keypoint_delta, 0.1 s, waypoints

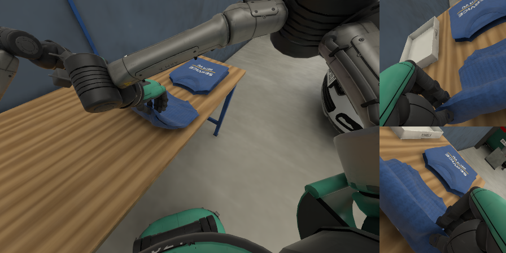R -110 286 296, 4 99 17, 26 -17 95, 1, tips 19 35 124, 21 53 126, 3 49 126, -13 47 122, -28 49 109. L -283 284 412, 6 99 16, -36 17 -92, 3, tips 14 -34 124, 22 -51 126, 3 -52 127, -13 -49 122, -28 -49 110. Base. Head -15 42. Camera 447, 4 78 62, 100 -5 0

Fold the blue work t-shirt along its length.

R501500501501500504498502496t502539478i497471485m503486491r500499499l500500500 L501500501501500504498502496t507457476i496528485m503516491r500500499l500499500 B500500500 E502502
